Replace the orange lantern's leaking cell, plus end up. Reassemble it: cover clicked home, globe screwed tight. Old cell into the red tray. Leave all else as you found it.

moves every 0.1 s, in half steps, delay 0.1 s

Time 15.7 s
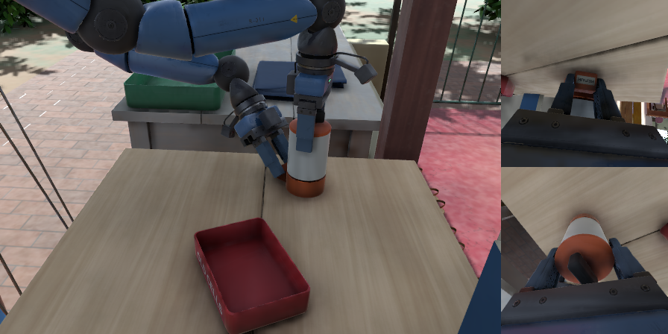C530 R527586424500600500475500403076e450527401 L518608432549571449572500569032e413548479

R500498500500444500500
R500498500500470500500
R498498500500490500500
hold
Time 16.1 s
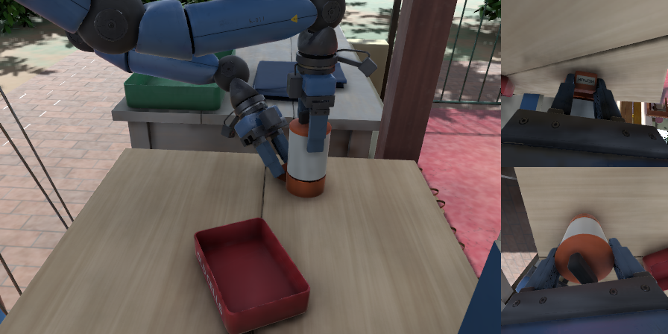C530 R527586424500600500511500401076e450527401 L518608432549571449572500569032e413548479

hold
R500498500500500500513
hold
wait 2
R498500500
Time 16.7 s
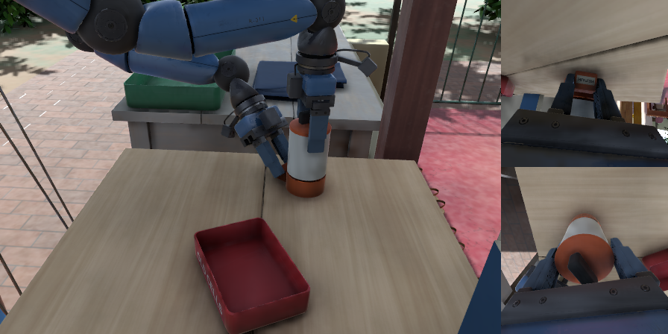C530 R527586424500600500511500401087e450527401 L518608432549571449572500569032e413548479

hold
R500500500500512500500
R500500500500534500500
R500500500500560500500
